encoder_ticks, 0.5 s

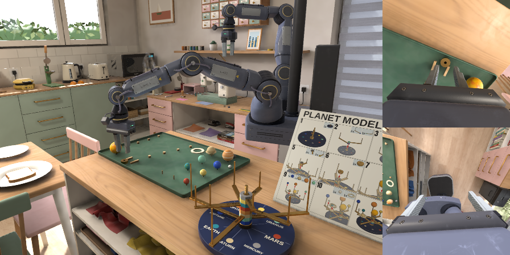R joints -19 6 15 91 -18 95 34, 353 -131 1247, 0 0 -100, 0 -100 0, 110. L joints 29 61 -30 37 11 71 47, 537 595 905, 0 0 -100, 100 1 0, 36. Torso joints 576. Base. Camera -215 1416 1317, 45 -85 -29, -89 -46 -3
1833,2116,2215,3083,1842,3123,2435,110,2376,2747,1710,2471,2179,2858,2586,36,576,0,0,2048

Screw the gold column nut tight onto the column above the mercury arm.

1833,2116,2215,3083,1841,3123,2435,110,2395,2765,1731,2454,2165,2851,2472,45,576,0,0,2048
